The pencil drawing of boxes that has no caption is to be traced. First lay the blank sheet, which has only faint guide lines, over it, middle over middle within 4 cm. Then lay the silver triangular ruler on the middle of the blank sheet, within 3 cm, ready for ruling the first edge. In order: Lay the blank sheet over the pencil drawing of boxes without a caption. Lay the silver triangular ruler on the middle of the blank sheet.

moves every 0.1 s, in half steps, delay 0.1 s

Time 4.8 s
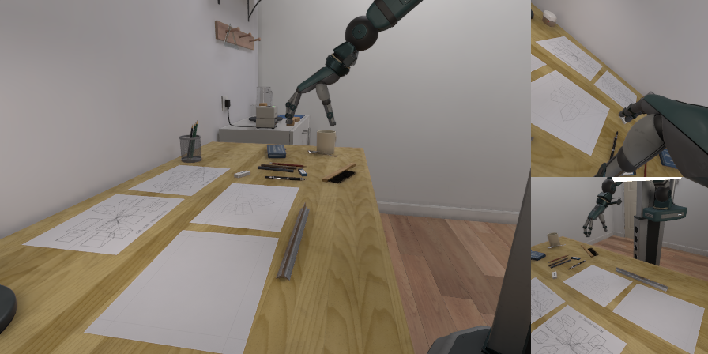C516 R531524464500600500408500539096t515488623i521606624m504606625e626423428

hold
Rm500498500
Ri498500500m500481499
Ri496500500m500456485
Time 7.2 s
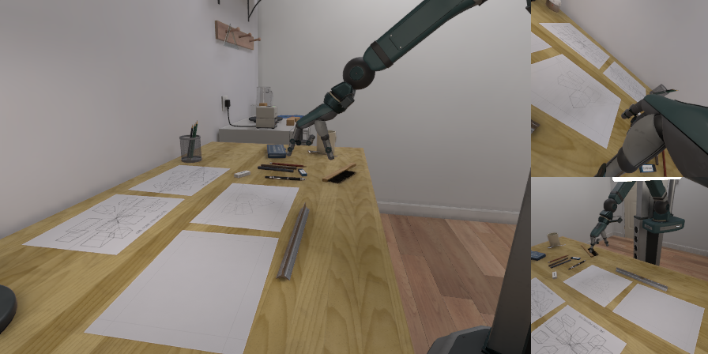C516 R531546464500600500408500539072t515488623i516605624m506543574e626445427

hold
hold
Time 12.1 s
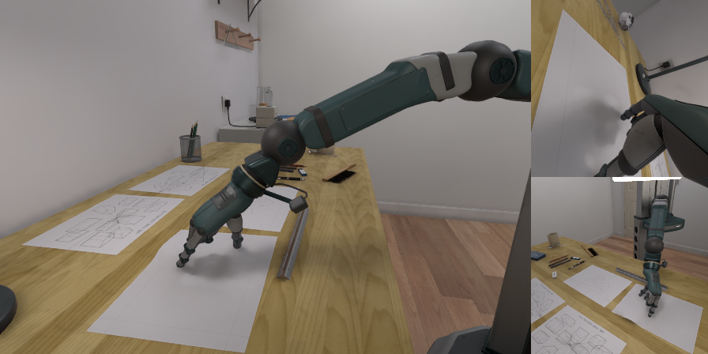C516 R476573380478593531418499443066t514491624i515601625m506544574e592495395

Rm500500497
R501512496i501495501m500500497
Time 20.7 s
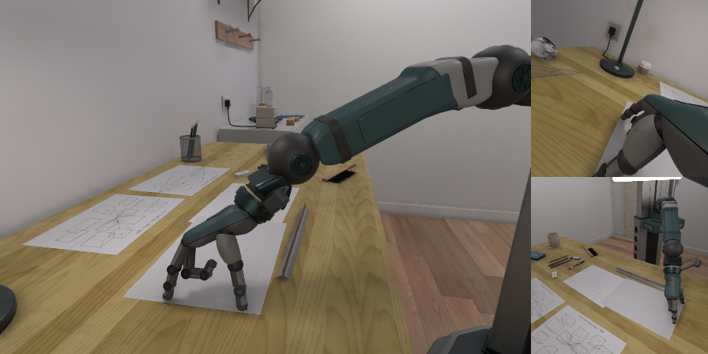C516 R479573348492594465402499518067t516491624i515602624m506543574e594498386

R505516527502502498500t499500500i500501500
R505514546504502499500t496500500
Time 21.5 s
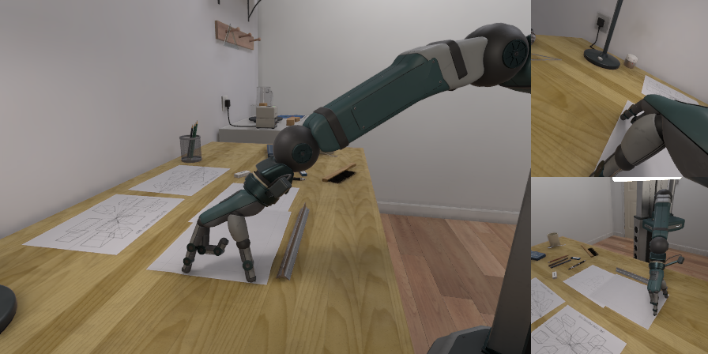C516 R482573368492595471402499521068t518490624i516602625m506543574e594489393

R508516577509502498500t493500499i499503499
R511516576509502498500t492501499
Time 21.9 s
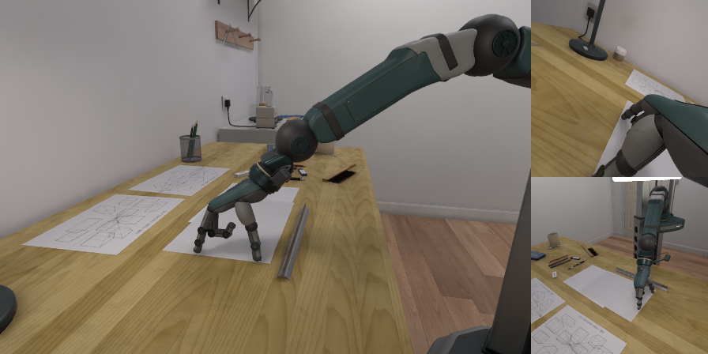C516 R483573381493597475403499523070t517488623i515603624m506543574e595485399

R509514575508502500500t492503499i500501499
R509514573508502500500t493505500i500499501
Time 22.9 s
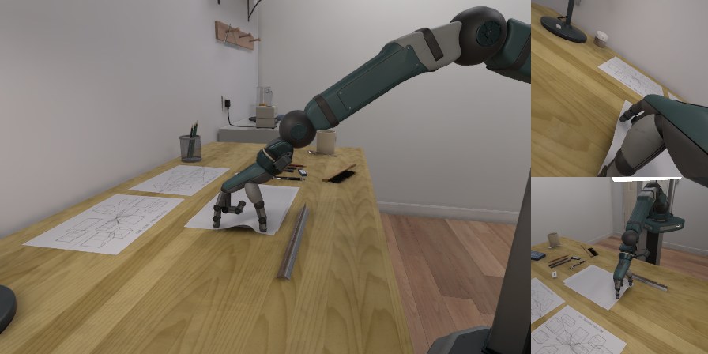C516 R487572407495598483403499526061t510494623i515597626m506543574e596480409

R500476500t504495501i500508499
R500488500t503496500i500508498
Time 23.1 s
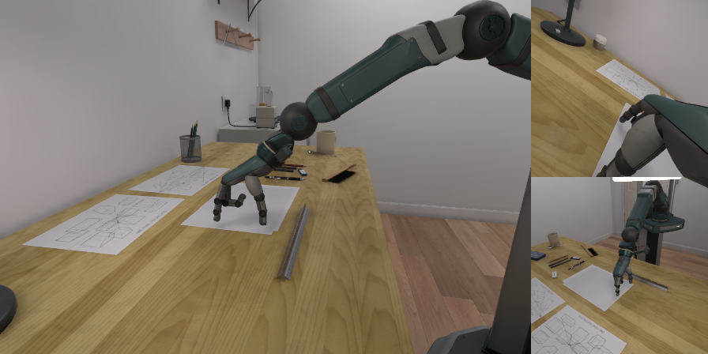C516 R487568407495598483403499526062t512493623i515597626m506543574e597477409

Rt502498500
hold
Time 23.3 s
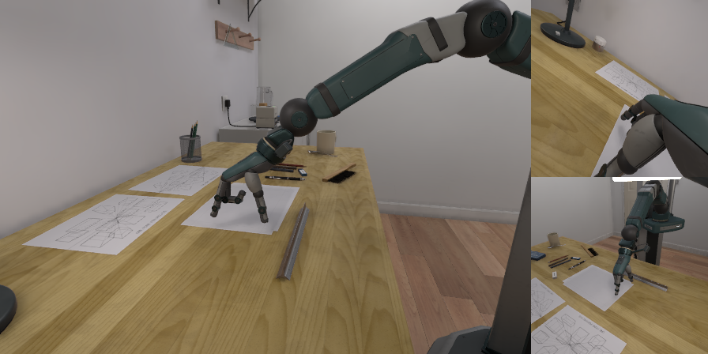C516 R487566407495598483403499526068t514490623i515603625m506543574e598477409

hold
hold
Ri501500500m500500504
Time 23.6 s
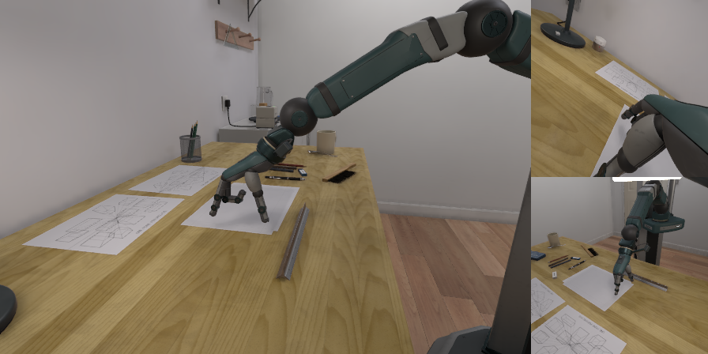C516 R487566407495598483403499526070t515489623i515605624m506543574e598476409

Ri503501500m499505522
R500500500t500499500i505501500m498528543
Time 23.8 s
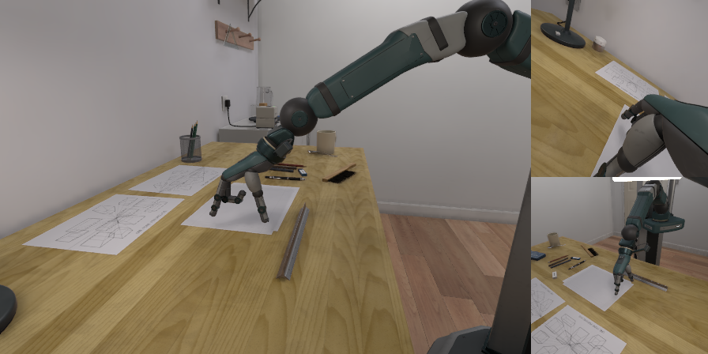C516 R487566407495598483403499526070t515489623i516604624m506543578e598476409

Ri505502500m498552543
Rm499551526
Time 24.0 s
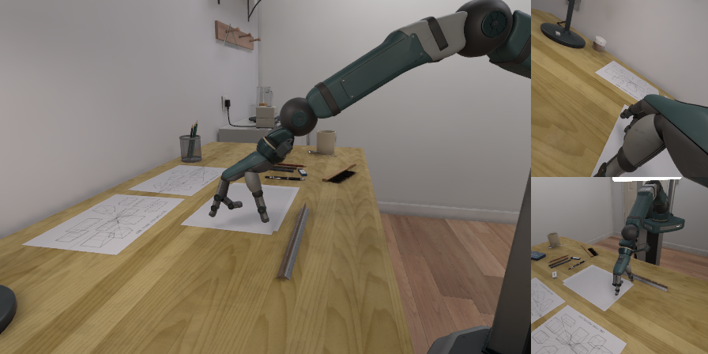C516 R487566407495598483403499526078t515488623i519604625m504558610e598476409

Rm500532508
Rm500517500
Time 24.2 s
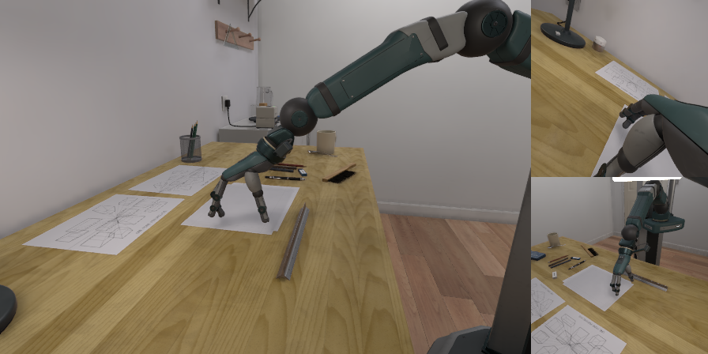C516 R487566407495598483403499526096t515488623i521605624m504595626e598476409

hold
hold
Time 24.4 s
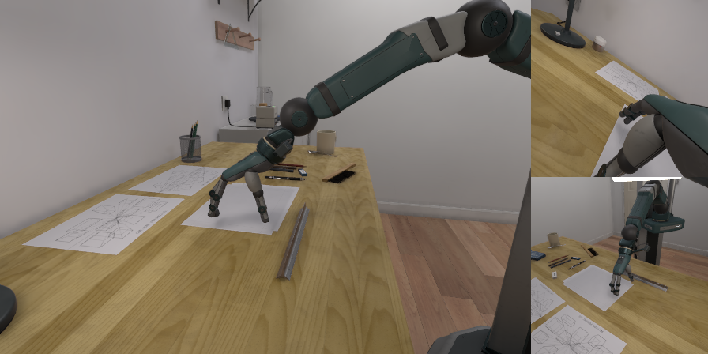C516 R487566407495598483403499526096t515488623i521605624m504603626e598476409

R511492498500500502500t500505501i500496501m500499499
R524484495501498504500t500511501i500489501m500489500
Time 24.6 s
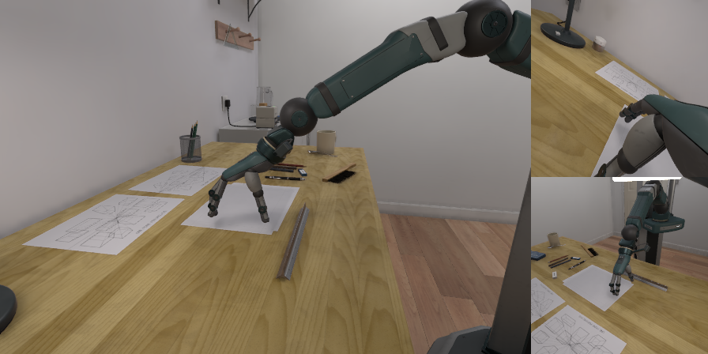C516 R487566407495598483403499526096t515488623i521605624m504606625e598476409

R543472490500498510500t500515501i500486501m500488500
R560466486499498514500t500513500i500489500m500488500
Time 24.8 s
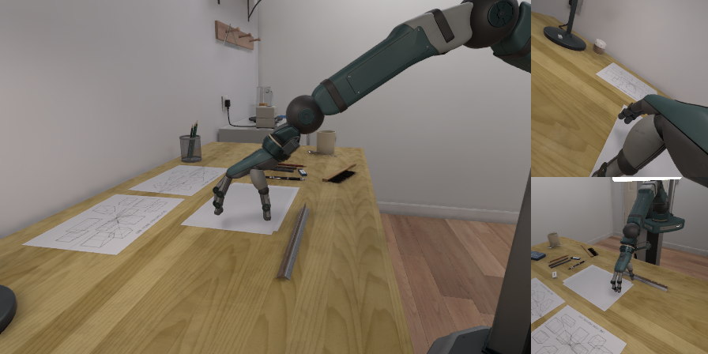C516 R490564406492598484403496525087t515496624i521597626m504599625e599473409

R579472482499498516500t500512500i500489500m500488500
R590486478500498518500t500513500i500489500m500488500
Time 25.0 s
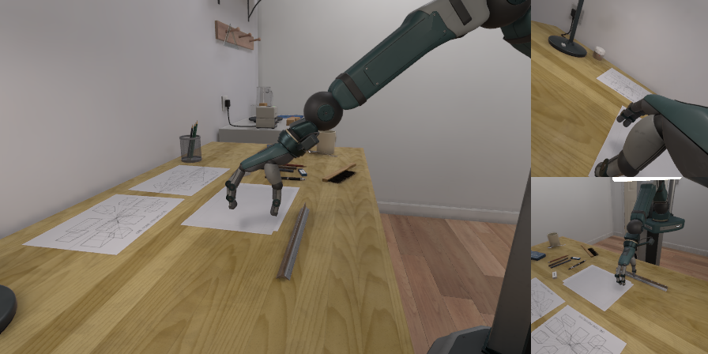C516 R497560405486598483404490525071t515505624i521590626m504592625e604464408

R588504479500498518500t500514500i500489500m500488500
R577518483499498516500t500511500i500489500m500488500
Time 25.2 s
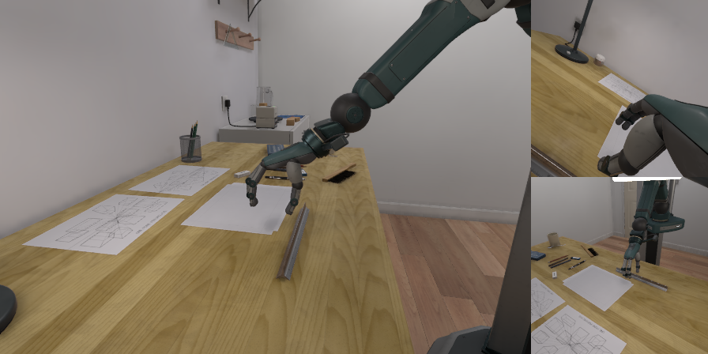C516 R507559402479596483404483524055t515512624i521582626m504584625e610456407

R556520487500498510500t500501500i500498500m500499500
R535516491499498506500t501512498i500491498m500496499
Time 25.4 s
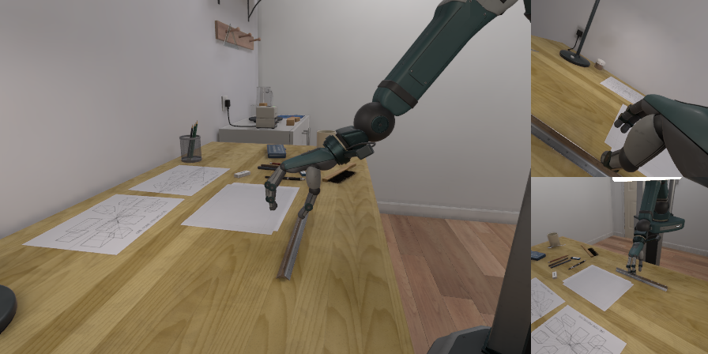C516 R514561401473595483405477523042t515519624i521576626m504576625e614452407

R515510495t500499500i500498500m500498500
R505504497t501511498i500491499m500494499
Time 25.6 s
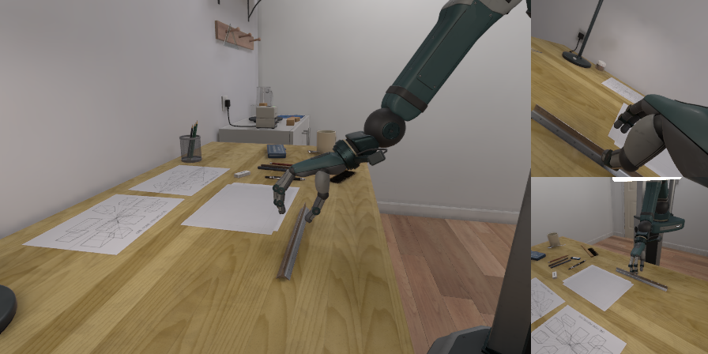C516 R517562400471594483406475523036t516523624i521572625m504576625e615451406

Rt500498501i500500501m500497501
Rt500508499i500495499m500498500
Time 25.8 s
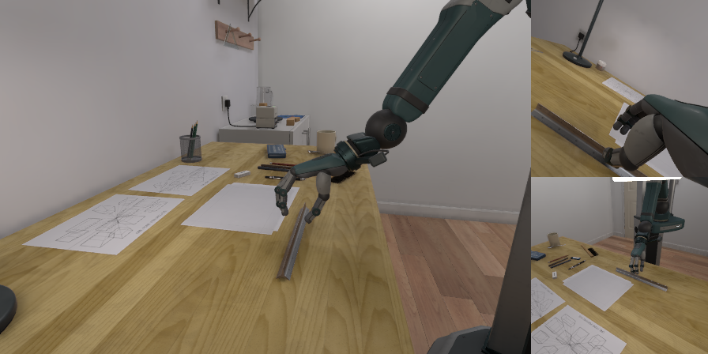C516 R517562400471594482406476523031t516526623i521569625m504573625e615451406

R500502500t499498501i500501501m500497501
R500510500t500502500i500498500m500499500
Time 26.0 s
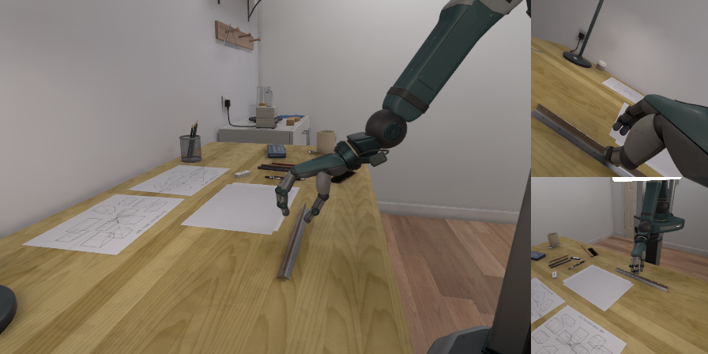C516 R517562400471594482406476523028t516527624i521568625m504572625e615451406

R498520500t500497500i500501500
R498528500500500500500t500498500m500498500
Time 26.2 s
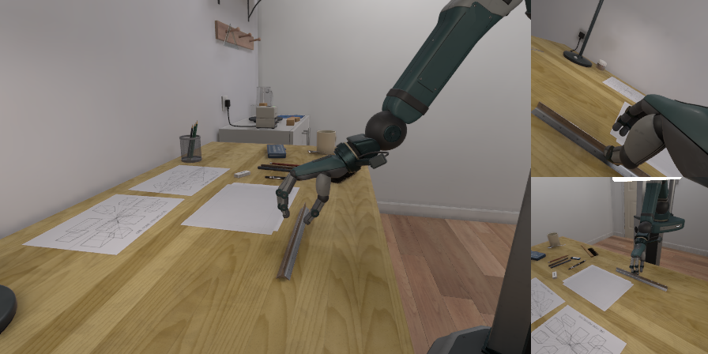C516 R518564400472594482406476523028t515526624i521568625m504571625e614452406

R500534500
R500530500
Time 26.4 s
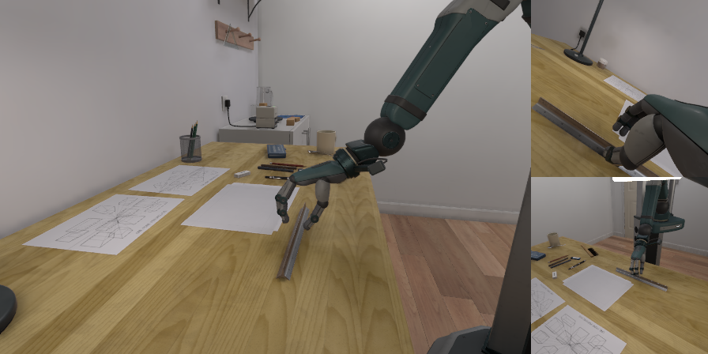C516 R517567400472594482406476523030t515525624i521569625m504570625e613454406

R500522500
R500512500
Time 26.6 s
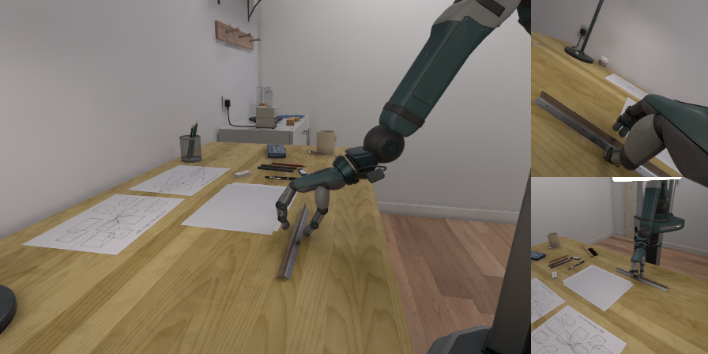C516 R517570400472594482406476523029t515525624i521569625m504569625e611456406

hold
Rt500503501i500496501m500495500
